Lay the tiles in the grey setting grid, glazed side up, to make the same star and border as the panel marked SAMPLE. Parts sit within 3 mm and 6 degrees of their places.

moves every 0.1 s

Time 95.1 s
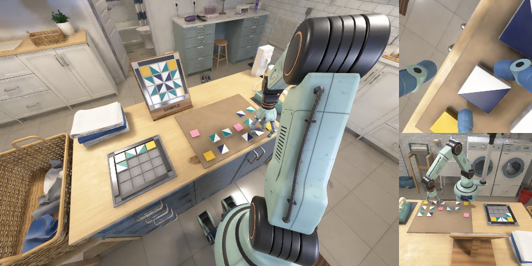C553 R586639362513597478452526584066t500459647i536520646m464520647e555524314

hold
R500501500
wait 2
Ri492495502m509495502
hold
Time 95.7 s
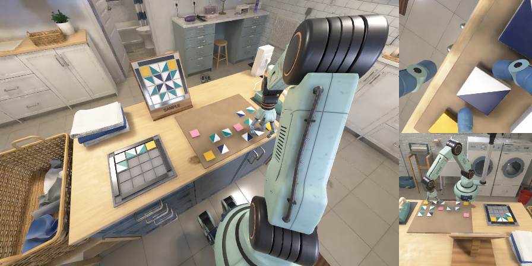C552 R586640363513597478452526584061t500459647i533519648m468518648e555524314

Ri491495501m510495501
Ri489494499m512493499
Ri488494499m512493498
Ri488494498m513493497
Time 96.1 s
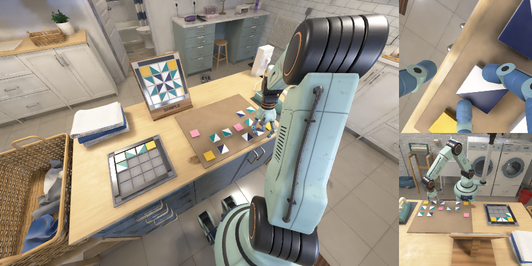C552 R586640363513597478452526584049t500459647i525513648m475513649e555524314

Ri487495497m515494495
Ri486496496m516496495
hold
hold
R499493499m515498495
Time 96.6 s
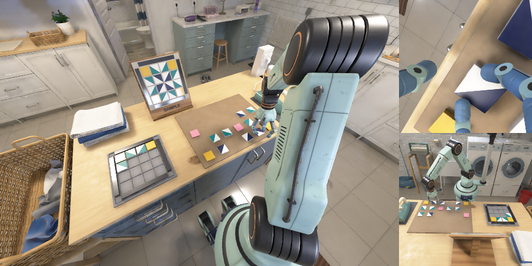C552 R586640363513597478452526584048t500459647i525512649m475510649e555524314

R494485498
R477481494
R459481489
R446487486
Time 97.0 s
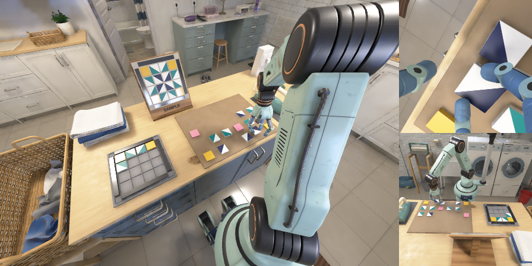C552 R576632360513597478452526584048t500459647i525512649m476510649e550519308

R441496484
R439499483
R439500484
R438500483500501501500
